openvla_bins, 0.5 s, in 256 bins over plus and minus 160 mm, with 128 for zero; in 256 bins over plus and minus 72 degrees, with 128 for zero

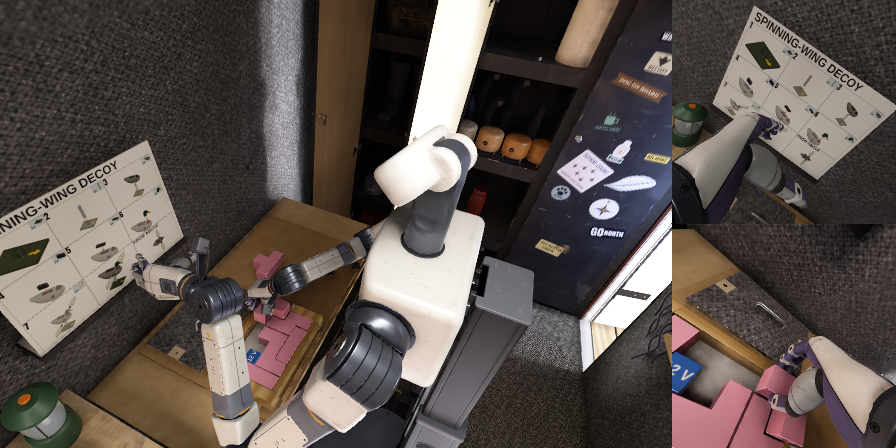R -233 267 1179, -5 73 68, -90 -33 28, 35, tips 15 18 125, 24 68 125, 6 69 126, -10 43 56, -22 42 51. L -371 73 834, -28 -33 90, 96 -10 26, 96, tips 15 12 123, 21 -106 124, 4 -106 125, -13 -107 122, -28 -104 102. Base. Camera 1841, 7 -76 -65

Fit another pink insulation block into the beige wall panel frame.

128 135 134 129 128 128 55 128 128 128 128 128 128 128 128 128 128 128 128 128 128 128 128 128 128 128 128 128 255 128 128 128 128 128 128 128 128 128 128 128 128 128 128 128 128 128 128
